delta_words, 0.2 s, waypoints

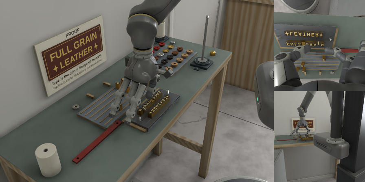R 2 568 757, -2 100 -2, -58 -3 -82, 43, tips 0 -40 165, 30 124 157, 0 26 160, -30 124 157. Base. Camera 631, -2 57 82, 100 3 0

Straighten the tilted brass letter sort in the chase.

R down 4 tipnear 1 close 15t500512493i500499501m500496499r500500500 B500500500
